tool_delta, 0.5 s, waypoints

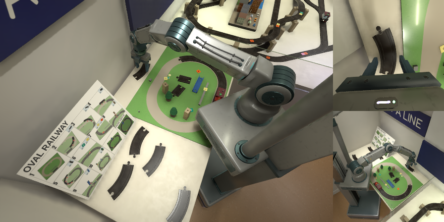R -139 783 781, -1 100 -1, 89 0 -46, 60. Base. Camera 1617, 2 86 51, 100 -2 0

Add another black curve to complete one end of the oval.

R500499521499501500500 B500500500
